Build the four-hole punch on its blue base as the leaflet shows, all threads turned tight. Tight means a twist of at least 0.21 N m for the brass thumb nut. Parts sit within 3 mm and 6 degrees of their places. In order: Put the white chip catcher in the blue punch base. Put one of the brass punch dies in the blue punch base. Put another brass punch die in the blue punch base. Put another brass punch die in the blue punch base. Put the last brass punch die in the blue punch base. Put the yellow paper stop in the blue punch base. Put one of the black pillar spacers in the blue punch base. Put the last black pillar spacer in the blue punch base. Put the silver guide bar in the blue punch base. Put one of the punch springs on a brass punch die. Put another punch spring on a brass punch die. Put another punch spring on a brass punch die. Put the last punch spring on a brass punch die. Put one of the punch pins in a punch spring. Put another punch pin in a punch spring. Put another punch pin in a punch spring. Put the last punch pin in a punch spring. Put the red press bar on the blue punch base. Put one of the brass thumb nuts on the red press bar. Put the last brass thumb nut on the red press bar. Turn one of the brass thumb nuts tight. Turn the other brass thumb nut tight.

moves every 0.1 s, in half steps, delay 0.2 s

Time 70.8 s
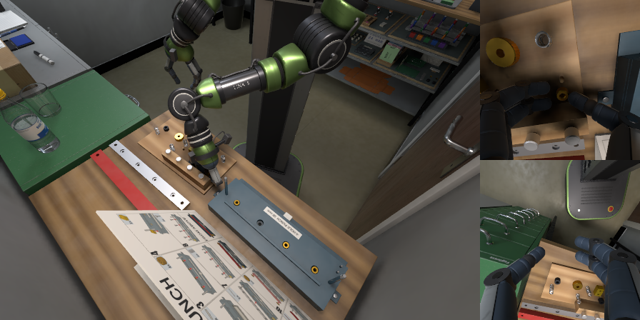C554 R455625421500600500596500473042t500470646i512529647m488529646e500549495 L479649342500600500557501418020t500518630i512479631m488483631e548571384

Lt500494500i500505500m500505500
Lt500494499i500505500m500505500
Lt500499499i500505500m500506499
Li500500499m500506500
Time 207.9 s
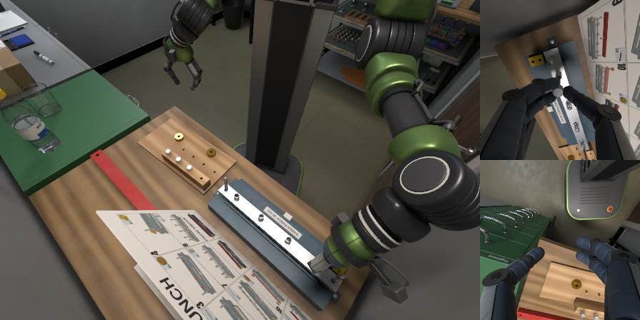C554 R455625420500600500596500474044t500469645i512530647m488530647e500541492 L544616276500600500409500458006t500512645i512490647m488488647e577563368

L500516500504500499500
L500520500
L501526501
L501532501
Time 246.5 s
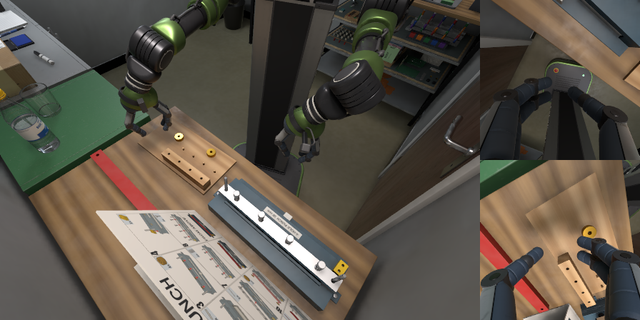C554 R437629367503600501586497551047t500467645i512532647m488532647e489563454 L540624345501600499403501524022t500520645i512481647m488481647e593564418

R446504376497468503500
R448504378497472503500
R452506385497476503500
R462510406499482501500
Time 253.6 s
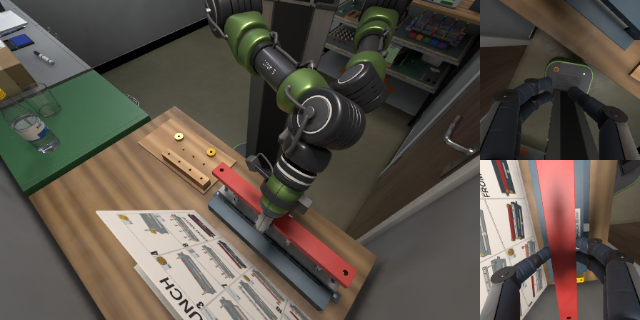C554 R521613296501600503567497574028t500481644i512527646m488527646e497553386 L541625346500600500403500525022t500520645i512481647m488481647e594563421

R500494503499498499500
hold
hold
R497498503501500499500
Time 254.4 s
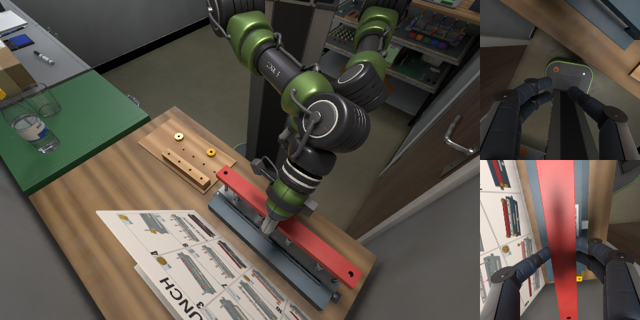C554 R523614295502600503567496575028t500481644i512527646m488527646e498553386 L541625346500600500403500525022t500520645i512481647m488481647e594563421

R499506501
R500506503
R500506503
R500504503
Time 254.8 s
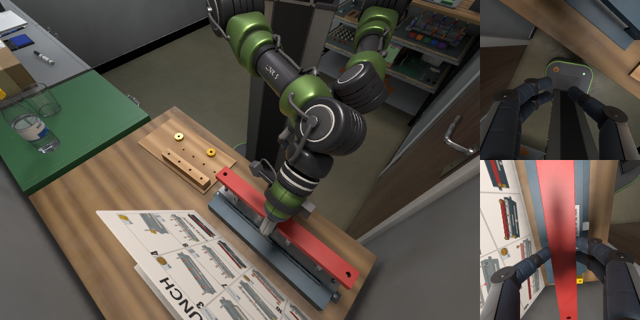C554 R522616295502600503567496574028t500481644i512527646m488527646e498553386 L541625346500600500403500525022t500520645i512481647m488481647e594563421

Rt500538477i500462482m500461481
hold
hold
hold
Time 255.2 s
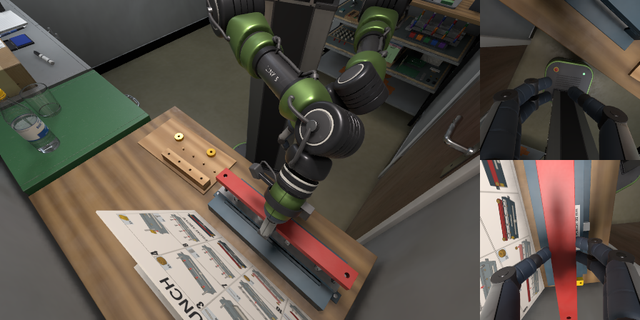C554 R522618295502600503567496574028t500481644i512527646m488527646e498553385 L541625346500600500403500525022t500520645i512481647m488481647e594563421

hold
R499494504
hold
hold
R497494503
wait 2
R500500503
R500504503
R500508503
R500508503
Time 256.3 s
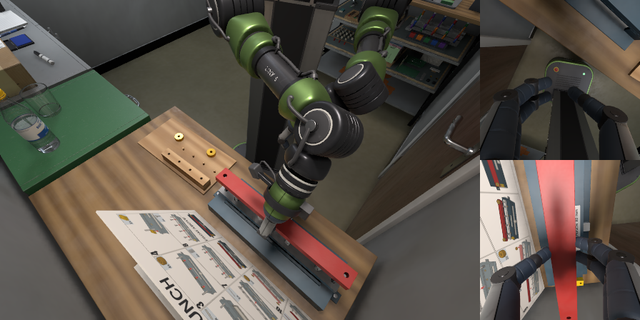C554 R522618296502600503567496574028t500481644i512527646m488527646e498553386 L541625346500600500403500525022t500520645i512481647m488481647e594563421

R499508501
R499506501
R499504501
R499500504
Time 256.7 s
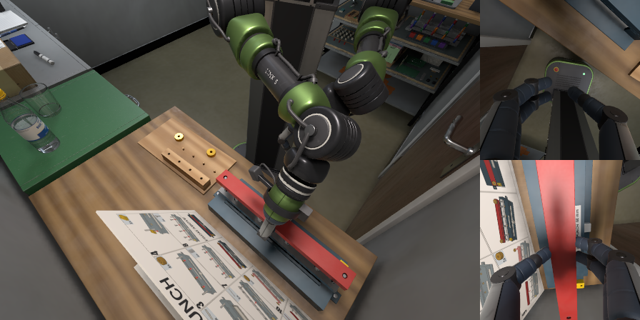C554 R522620295502600503567496575028t500481644i512527646m488527646e498553385 L541625346500600500403500525022t500520645i512481647m488481647e594563421

hold
hold
hold
R500502503
R500508503
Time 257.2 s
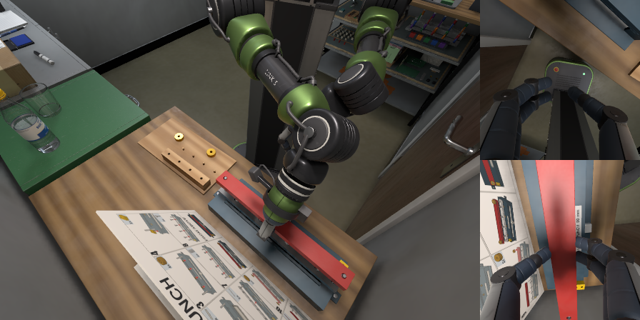C554 R522621296502600503567496574028t500481644i512527646m488527646e498553385 L541625346500600500403500525022t500520645i512481647m488481647e594563421

R500512503t500538478
R500512500
hold
hold
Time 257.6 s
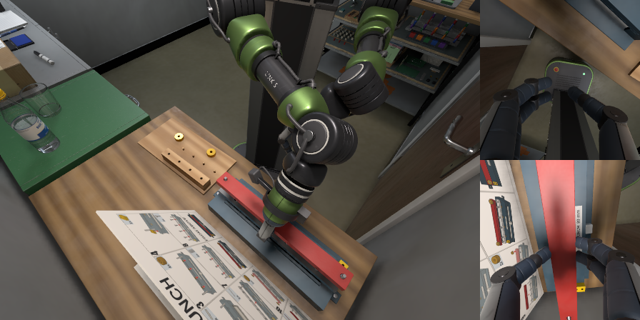C554 R522623296502600503567496574029t500481644i512527646m488527646e498552385 L541625346500600500403500525022t500520645i512481647m488481647e594563421

R499498504
hold
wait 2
R500500503t500530485i500470487m500469487
Rt500511496i500489497m500489497
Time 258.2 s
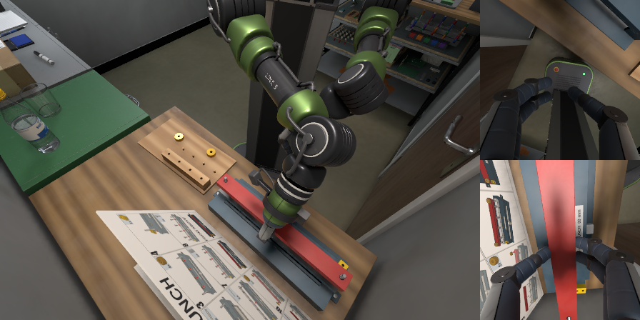C554 R522624295502600503567496574029t500481644i512527646m488526646e498552385 L541625346500600500403500525022t500520645i512481647m488481647e594563421

Rt500499500i500501500m500501500
Rt500498500i500502500m500502500
Rt500497500i500503500m500503500
Rt500497500i500504500m500504500
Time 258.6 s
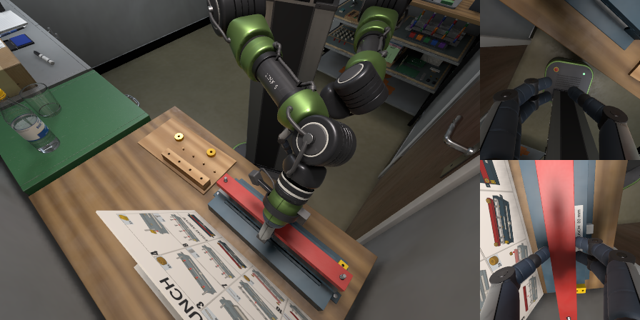C554 R522624296502600503567496574032t500478644i512528646m488528647e498552385 L541625347500600500403500525022t500520645i512481647m488481647e594563421

R497498503t500490500i500506500m500506500
Rt500491501i500503500m500503500
Ri500501500m500501500
Ri500499500m500499500
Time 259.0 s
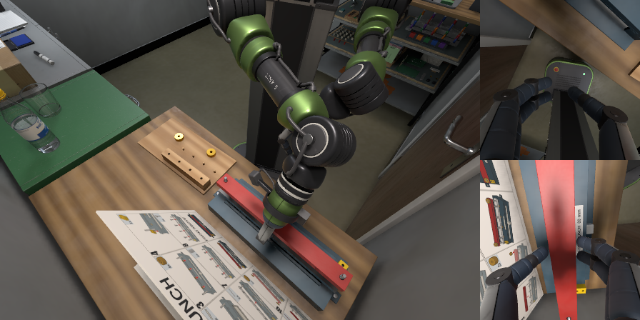C554 R522624295502600503567496574043t500472645i512533646m488533647e498552385 L541625346500600500403500525022t500520645i512481647m488481647e594563421

hold
Rt500499500
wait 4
R500478503 Lt500508500i500492500m500492500
R496458504 L497498503500502500500t500509500m500491500
R479442518 L493496504501512501500
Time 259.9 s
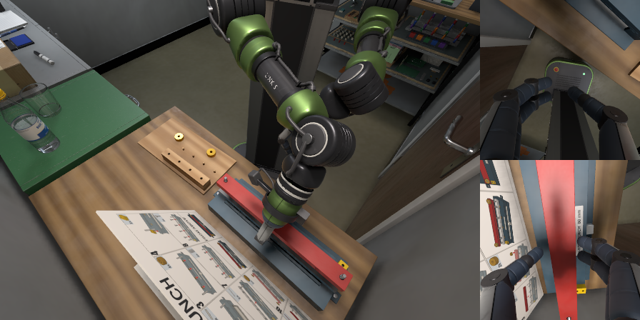C554 R522624296502600503567496574048t500467645i512532646m488532647e498552385 L541625346500600500403500525022t500520645i512480647m488481647e594563421

R456440538500502500500 L486496505501526501500
R427450560 L479496507501548501500
R406462575501504501500 L470496507500564500500
R394472586501504501500 L469498508496576496500
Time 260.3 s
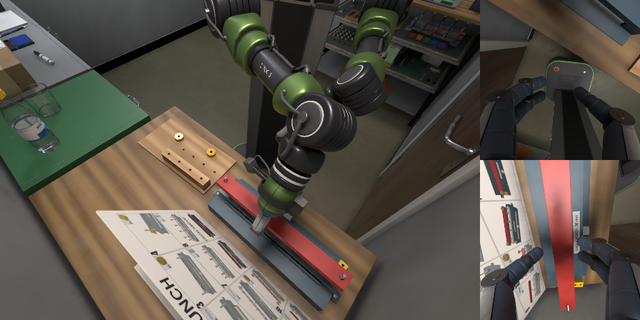C554 R518615299502600503567496574048t500467645i512532646m488532647e496555388 L540625347499600500406499533039t500529645i512473647m488472647e593563420

R389478589503506503500 L469498508490580490500
R389480589503508503500 L470498507483580486500
R389478589500510503500 L472500508479578484500
R387476588500510503500 L474500508473578484500
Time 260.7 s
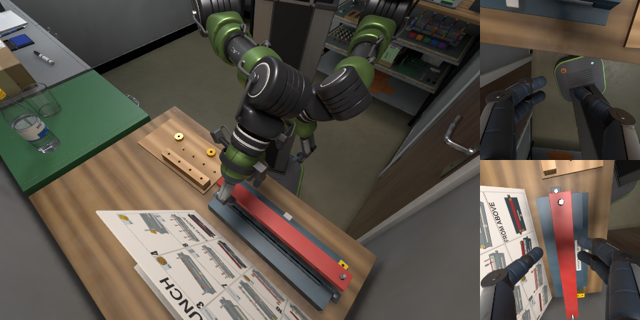C554 R501611312502600503569496572048t500467645i512532646m488532647e487562403 L535625348502600497427504568039t500529645i512473647m488472647e592565412

R387476588500512503500 L477500508472576486500
R387474585501514501500 L479500507470578490500
R387474585501516501500 L479500507472578494500
R387472582501518501500 L479502507475580497500
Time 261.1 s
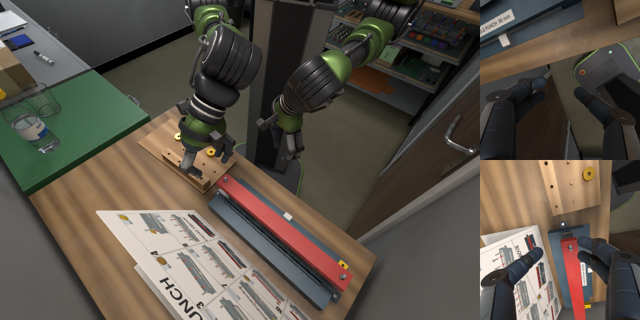C554 R483607326501600503573497568048t500467645i512532646m488532647e480566418 L531625348506598480464520591039t500529645i512473647m488472647e592566407

R387470582500520503500 L479502507477580500500
R386470581499520501500 L477502505482580501500
R386468581499520501500 L477502505484582504500
R384468579499522501500 L476502504489582506500
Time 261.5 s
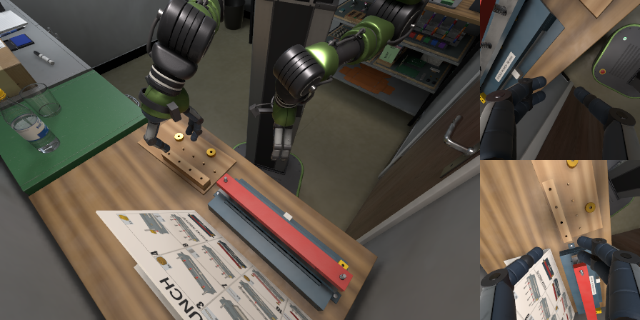C554 R464602339501600503580497560048t500467645i512532646m488532647e478567430 L527625348495594466507534594039t500529645i512473647m488472647e595565406

R386468578499522501500 L474504505493584504500
R386470578499522501500 L472504505494584503500
R386470578497520503500 L470504507497584503500
R384470579499520504500 L467506507499584501500
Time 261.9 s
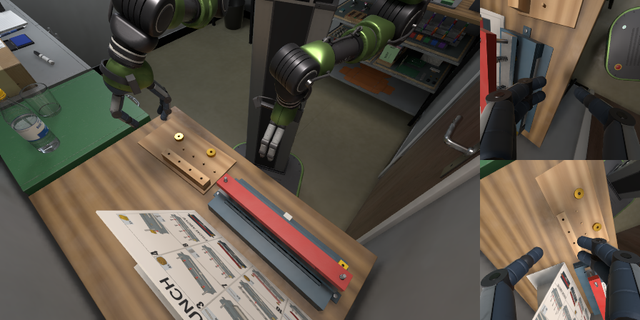C554 R445597351502600502586497550048t500467645i512532646m488532647e479567439 L523626349476591467547541578039t500529645i512473647m488472647e596565406

R384470579499518504500 L465506507500584500500
R386474581500518503500 L460506508500584500500
R389478578500516503500 L456506509501584499500
R404484568500512503500 L452508511500584497500
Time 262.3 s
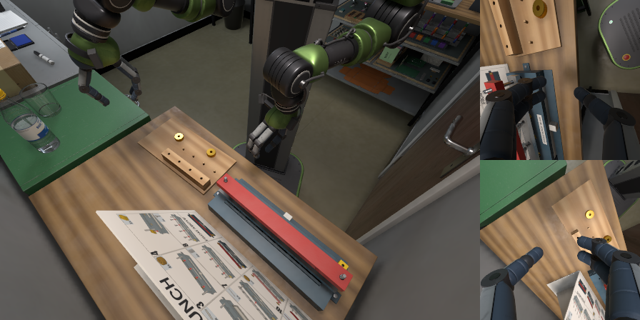C554 R429593362501600500591499542048t500467645i512532646m488532647e483566441 L518627350464591478574542553039t500529645i512473647m488472647e594566404

R426490553500510503500 L449508511500584494500
R454494533 L445510512499584490500
L440512516497584486500
L435512519495582480500
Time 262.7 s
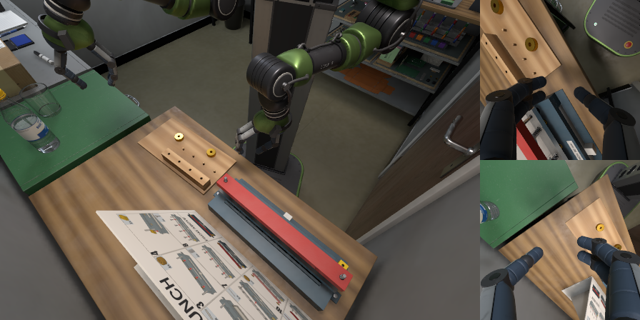C554 R412591373501600500594499534048t500467645i512532646m488532647e484566438 L510628351459591497590541513039t500529645i512473647m488472647e588567399

L432514522492580477500
L426514525488578473500
L422516526482576470500
L418518530475572469500
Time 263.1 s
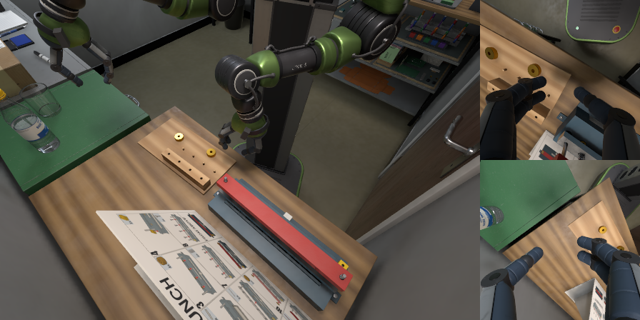C554 R409590375500600500594500533048t500467645i512532646m488532647e484567437 L500631354471595512590531469039t500529645i512473647m488472647e576567393

L419520532471566470500
L430522529475554477500
L447524523480540486500
L469518514489524494500
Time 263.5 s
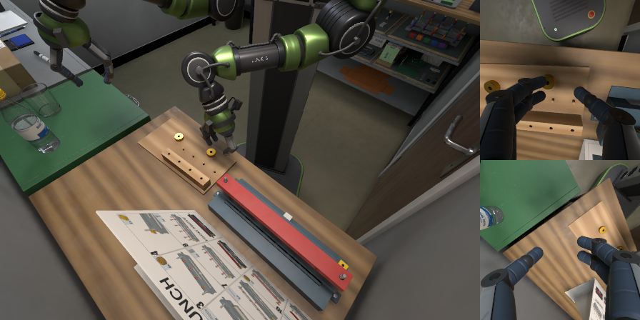C554 R409590375500600500594500533048t500467645i512532646m488532647e484566437 L485635359495600506570508429039t500529645i512473647m488472647e560564390

L486510508
hold
hold
hold
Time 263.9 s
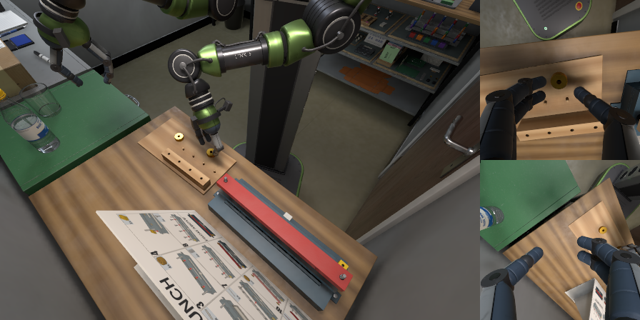C554 R409590375500600500594500533048t500467645i512532646m488532647e484566437 L480637361500600500560500420039t500529645i512473647m488472647e552562390

hold
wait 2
R506498500
hold
hold
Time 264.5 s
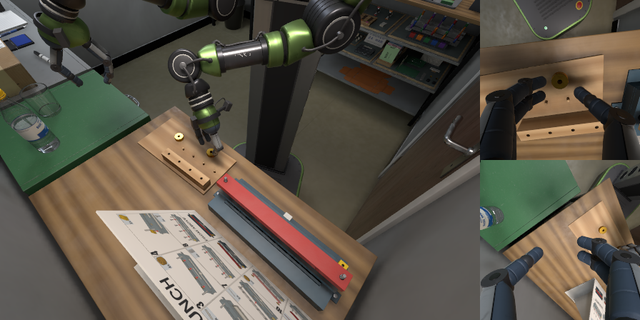C554 R409590375500600500594500533048t500467645i512532646m488532647e484566437 L480637361500600500560500420039t500529645i512473647m488472647e552562390

hold
hold
L503516500
L503532500
L503540500
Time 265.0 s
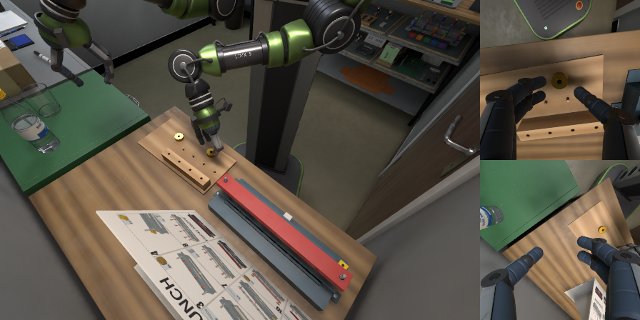C554 R410590375500600500594500533048t500467645i512532646m488532647e484566437 L480637361500600500560500420039t500529645i512473647m488472647e552562390

L503536500
L501524501
hold
hold
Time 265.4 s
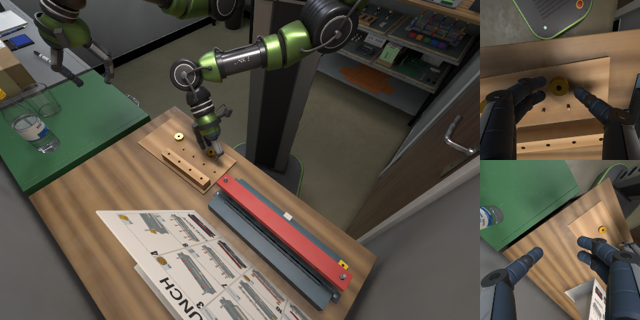C554 R410590375500600500594500533048t500467645i512532646m488532647e484566437 L480643361500600500560500420039t500529645i512473647m488472647e550561390

hold
L504500501
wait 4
L503498500
hold
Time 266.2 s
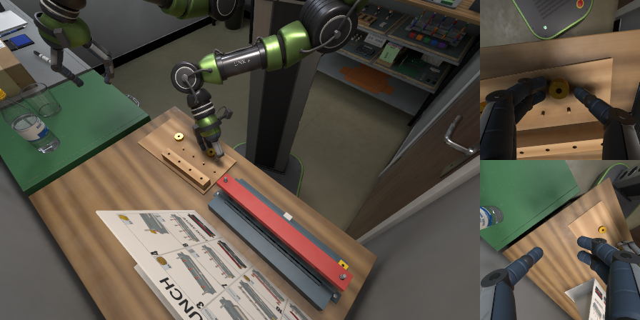C554 R410590375500600500594500533048t500467645i512532646m488532647e484566437 L480645361500600500560500420039t500529645i512473647m488472647e550561390

hold
Lt500495500i500506500m500506500
hold
Lt500495500i500506500
Lt500495500i500506500m500506500
Lt500495500i500506500m500506500
Lt500495500i500507499
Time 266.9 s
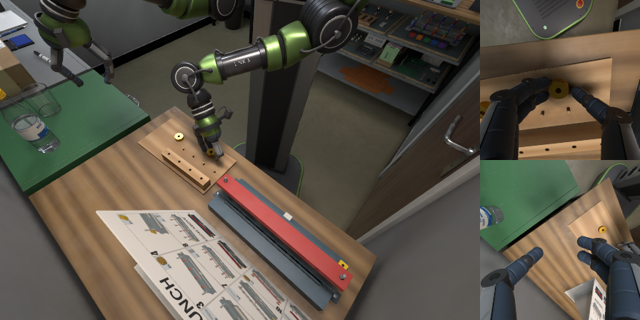C554 R410590375500600500594500533048t500467645i512532646m488532647e484566437 L480645361500600500560500420030t500524645i512478647m488477647e550561390

Lt500501500i500501499m500506500
Lt500498499i500503499m500502499
Lt500494498i500505498m500504498
Lt500490497i500507498m500504498
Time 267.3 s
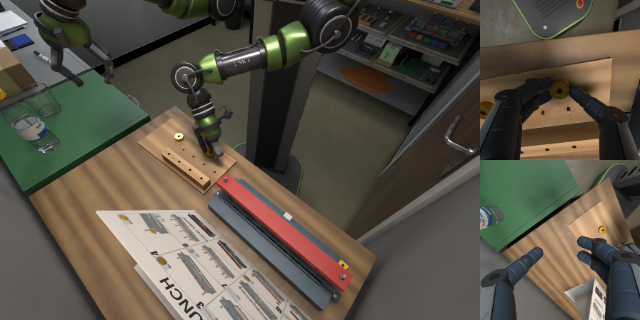C554 R410590375500600500594500533048t500467645i512532646m488532647e484566437 L480645361500600500560500420023t500522646i512481647m488482647e550561390

L503494500t500492498i500505499
L504484499t500494498
L517472489500496500500i500506498
L537460472500490500500
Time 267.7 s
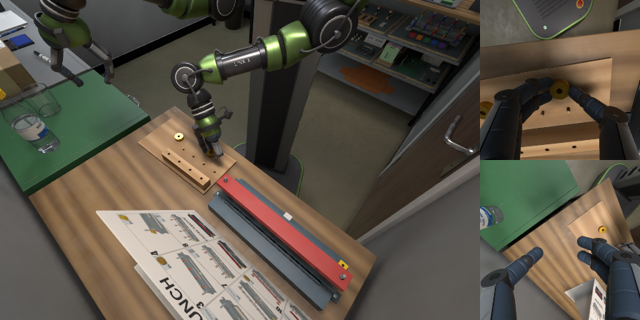C554 R410590375500600500594500533048t500467645i512532646m488532647e484566437 L480645361500600500560500420021t500520645i512482647m488482647e550561390

L561454451500484500500
L583452436500480500500
L596452423500476500500t500493498m500505498
L601456418500476500500t500492498i500507498m500506498
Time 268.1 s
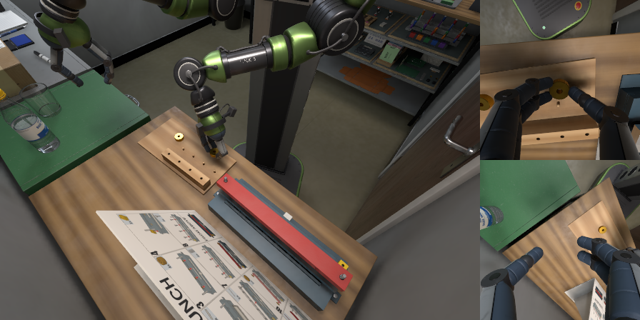C554 R410590375500600500594500533048t500467645i512532646m488532647e484566437 L484639357500600500563500422021t500521645i512482647m488482647e555563390

L603458414500474500500t500491497
L603460414499474499500
L603462411499474499500m500506498
L601464409499474499500i500508498
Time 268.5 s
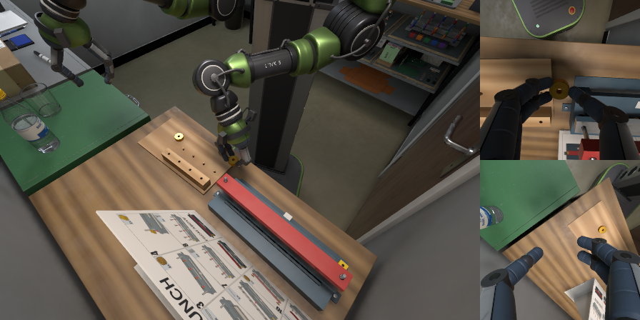C554 R410590375500600500594500533048t500467645i512532646m488532647e484566437 L498633346499600500572501430021t500520645i512482647m488482646e566565389

L600466408499474499500
L599468406499472499500
L596468404499472499500
L595468402499470499500
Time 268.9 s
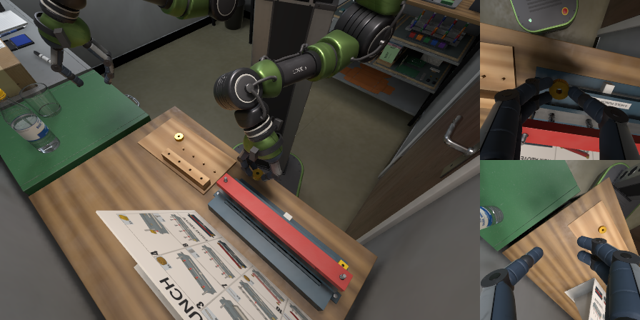C554 R410590375500600500594500533048t500467645i512532646m488532647e484566437 L516626329499600500582501443020t500520645i512482647m488482646e572566389

L592470399499468499500
L590470398499466499500
L586472394499464499500
L583472391499462499500
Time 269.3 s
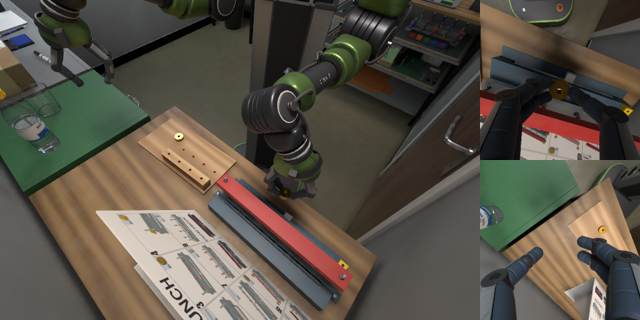C554 R410590375500600500594500533048t500467645i512532646m488532647e484566437 L531621313500600500590500457020t500520645i512482647m488482646e573566385

L576472386499458499500
L569472382500454500500
L559472380500448500500
L544476382499442499500
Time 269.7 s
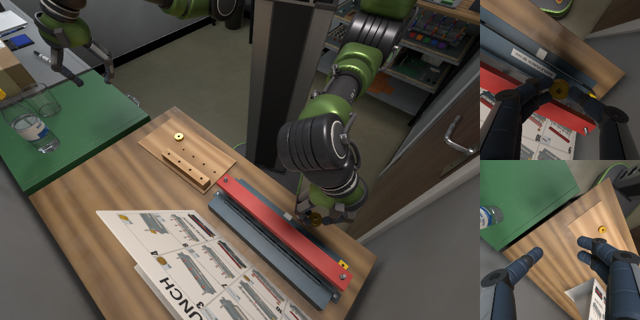C554 R410590375500600500594500533048t500467645i512532646m488532647e484566437 L543618297500600500597500475020t500520645i512482647m488482646e570564374

L527484398499444499500
L512498427499454499500
L502504456499470499500
L500506480
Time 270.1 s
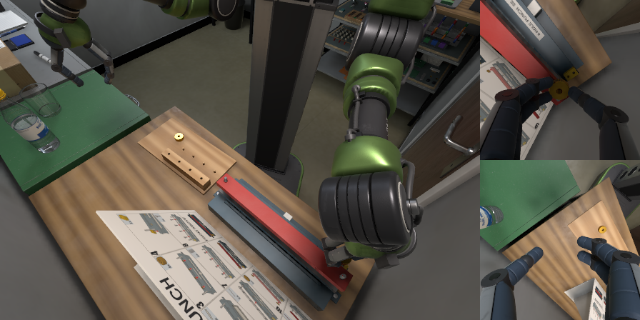C554 R410590375500600500594500533048t500467645i512532646m488532647e484566437 L552614278500600500600500504020t500520645i512482647m488482646e566556355

hold
hold
hold
hold
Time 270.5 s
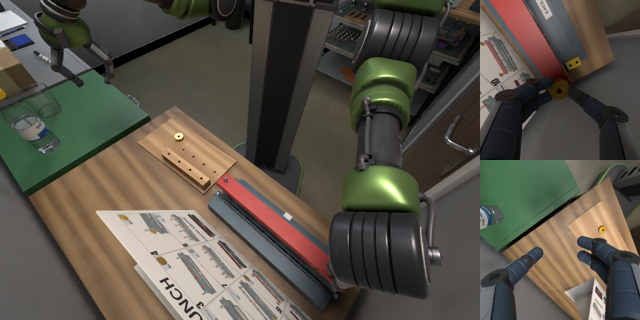C554 R410590375500600500594500533048t500467645i512532646m488532647e484566437 L553615270501600500598499521020t500520645i512482647m488482646e565552347

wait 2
L500498503
L499496504
hold
L500498503
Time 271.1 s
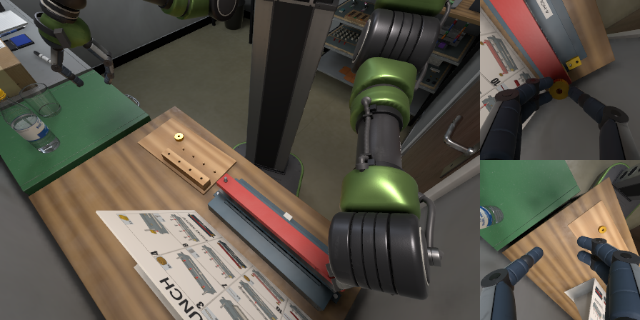C554 R410590375500600500594500533048t500467645i512532646m488532647e484566437 L553615270501600500598500521020t500520645i512482647m488482646e565552347

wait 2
L501502501
L501506501
L501510501
L501512501
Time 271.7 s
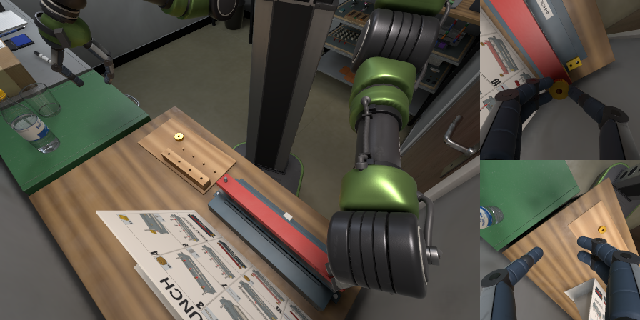C554 R410590375500600500594500533048t500467645i512532646m488532647e484566437 L553615270501600500598500521020t500520645i512482647m488482646e565552347

L501512501
L500510503
L500508503
hold
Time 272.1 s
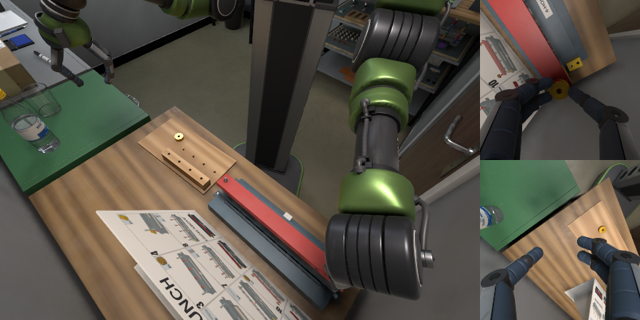C554 R410590375500600500594500533048t500467645i512532646m488532647e484566437 L553617270501600500598499521020t500520645i512482647m488482646e564551347

hold
hold
hold
L501500501
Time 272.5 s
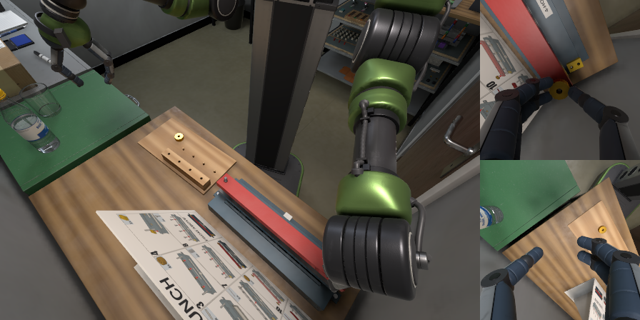C554 R410590375500600500594500533048t500467645i512532646m488532647e484566437 L552618270501600500598500521020t500520645i512482647m488482646e564551347

L501504501
L501506501
L501506501
hold
hold
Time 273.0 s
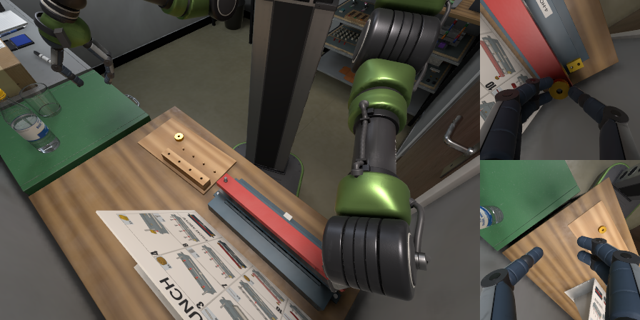C554 R410590375500600500594500533048t500467645i512532646m488532647e484566437 L553619270500600500598500521020t500520645i512482647m488483646e564551347

hold
R510496502t500501500m500499500
R520500503t500512497i500491498m500491498
R542530503t500503500i500497500m500497500
R561564502500498500500t500511498i500491499m500491499
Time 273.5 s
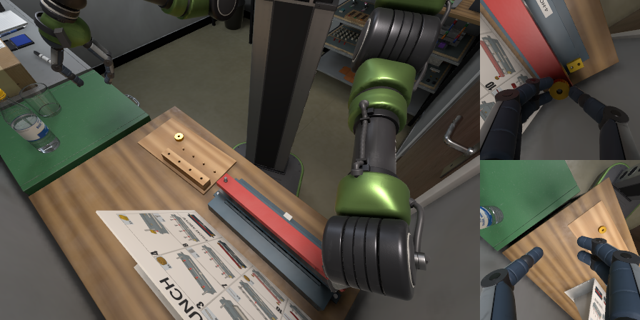C554 R410590375500600500594500533048t500467645i512532646m488532647e484566437 L552619270500600500598500521020t500520645i512482647m488483646e564551347

R579592501500492500500t500522492i500482495m500481495
R586602500499484501500t500497501i500501501m500501501
R591606498499472499500
R595604500499462499500t500485505m500511503
